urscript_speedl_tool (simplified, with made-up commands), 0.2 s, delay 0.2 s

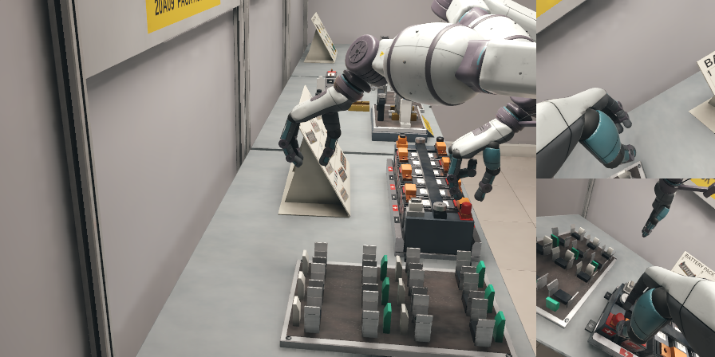R 447 517 1284, 0 100 0, -99 0 14, 13, tips 21 35 153, 23 81 155, 9 56 80. L 93 432 1285, -1 100 6, 99 2 -14, 34, tips 21 -30 153, 34 -85 155, 10 -85 155. Base. Camera 660, 0 35 94, 100 0 0

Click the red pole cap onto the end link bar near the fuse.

right: speedl(in_tool([-0.103, -0.065, -0.157, -0.02, 0.01, 0.00]), a=5)
right: rq_move(185)
right: set_thumb([0.000, -0.030, 0.000])
right: set_index([-0.003, 0.031, 0.000])
right: set_middle([0.000, 0.000, 0.032])
left: speedl(in_tool([0.000, 0.000, 0.000, 0.00, 0.00, 0.00]), a=5)
left: rq_move(182)
left: set_thumb([0.000, 0.000, 0.000])
left: set_index([0.000, 0.000, 0.000])
left: set_middle([0.000, 0.000, 0.000])
set_base([0.000, 0.000, 0.00])
